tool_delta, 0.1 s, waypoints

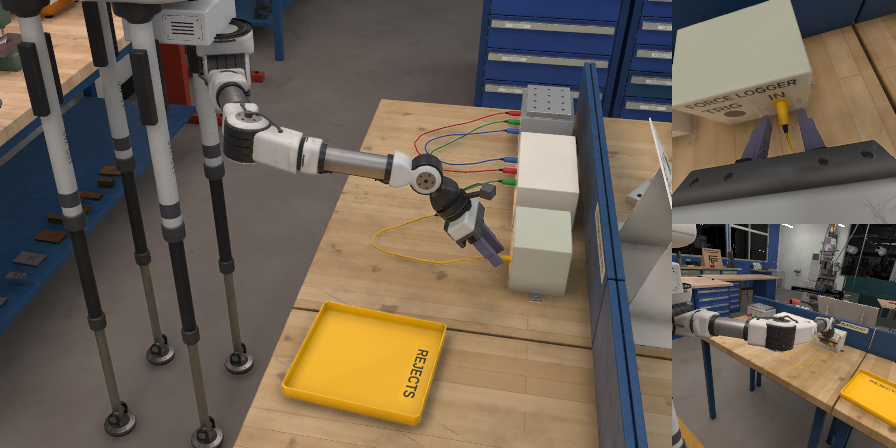R 310 910 1266, 66 74 -16, -23 0 -97, 36. Base. Camera 971, -1 55 83, 100 1 0

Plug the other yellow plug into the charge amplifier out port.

R503498484500500500501 B500501500
